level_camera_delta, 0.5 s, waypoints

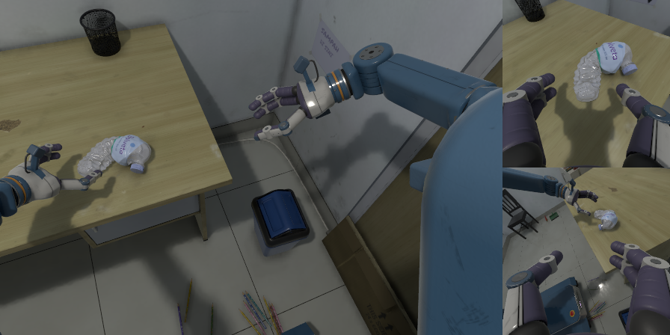R 63 523 438, -86 48 -18, -3 30 95, 71, tips 0 -44 146, 12 43 146, -12 43 146. L -339 674 412, 29 58 77, 90 11 -43, 91, tips 0 54 145, 12 -54 147, -12 -54 147. Camera 1500, 7 85 53, 100 -9 0

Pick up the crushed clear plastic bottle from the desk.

R500500500500501498501t500499499i500500500m500500500 L507532522500500500484t500494500i500504500m500504500
